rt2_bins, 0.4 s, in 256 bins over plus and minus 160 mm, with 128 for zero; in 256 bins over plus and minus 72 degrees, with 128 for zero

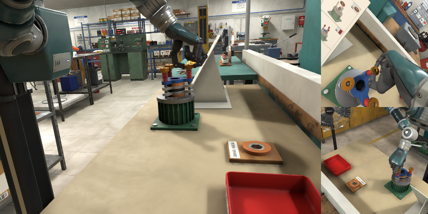R 532 -64 170, -1 -1 -100, 100 3 -1, 11, tips 19 28 107, 18 65 107, 7 44 64, -10 41 57, -21 40 52. Base. Camera 484 -772 264, -6 96 -28, 100 5 -7

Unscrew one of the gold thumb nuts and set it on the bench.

0 129 129 128 129 128 190 255 128 126 129 128 130 129 128 129 128 127 129 128 128 129 127 128 128 128
